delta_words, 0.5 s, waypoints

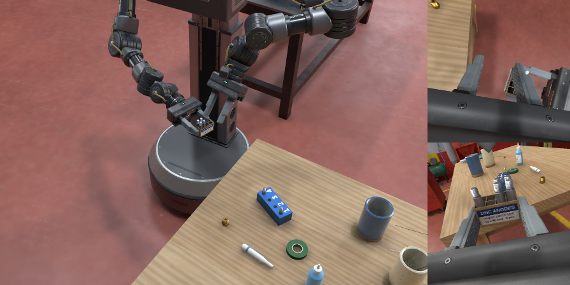R -20 955 1101, 66 9 -75, -75 -1 -66, 53. L 14 874 1062, -40 78 -48, -76 1 65, 42. Camera 1057, 1 68 73, 100 -1 0

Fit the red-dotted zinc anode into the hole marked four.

R right 0 tipaway 0 close 5 L left 29 down 47 away 36 tipaway 1 cw 8
